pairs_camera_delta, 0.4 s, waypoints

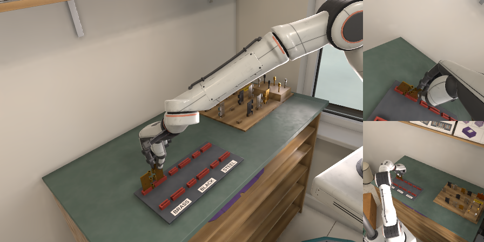R -83 145 894, 7 82 56, -66 -38 65, 0, tips 21 57 176, 34 75 178, 9 76 177, -15 61 79, -31 60 72. Base. Camera 671, -11 -85 -51

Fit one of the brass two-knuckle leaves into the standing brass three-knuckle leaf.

position x=+1 y=+8 z=+5 rotation rx=+0.1 ry=-0.1 rz=+0.0 thumb thumb_x=+2 thumb_y=+20 thumb_z=-7 index index_x=-3 index_y=-11 index_z=-5 middle middle_x=-1 middle_y=-8 middle_z=-4 ring ring_x=+0 ring_y=+0 ring_z=+0 little little_x=+1 little_y=-1 little_z=+0 | base forward=+0 left=+0 turn_left=+0.0
